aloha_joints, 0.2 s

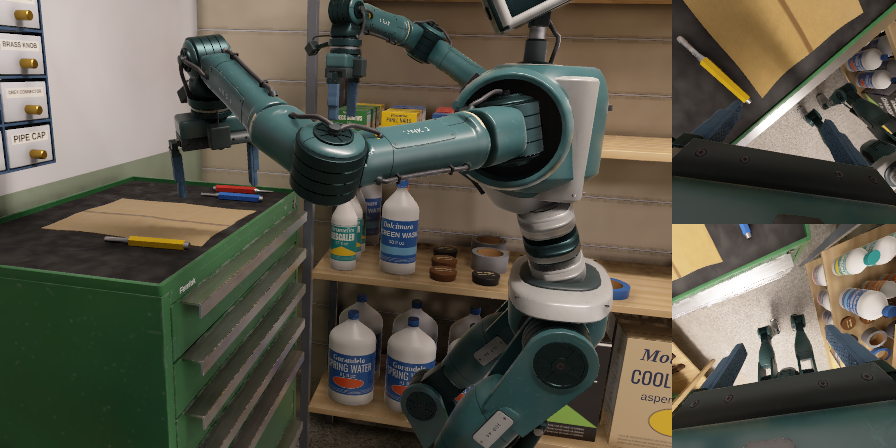R joints 121 26 -93 96 -61 97 -109, 409 -74 1170, 0 0 -100, 0 -100 0, 110. L joints 77 54 -55 89 91 -104 -10, 501 292 1071, 6 -23 -97, -71 -69 12, 110. Torso joints 408. Base. Camera 9 1116 1265, 31 -91 -26, -94 -33 3
[1.349, 0.934, -0.962, 1.561, 1.591, -1.814, -0.174, 1.00, 2.115, 0.454, -1.632, 1.673, -1.065, 1.696, -1.904, 1.00, 0.408, 0.000, 0.000, 0.000]

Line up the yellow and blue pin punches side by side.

[1.348, 0.936, -0.962, 1.559, 1.591, -1.813, -0.178, 1.00, 2.114, 0.449, -1.632, 1.670, -1.065, 1.697, -1.904, 1.00, 0.408, 0.014, 0.017, 0.015]
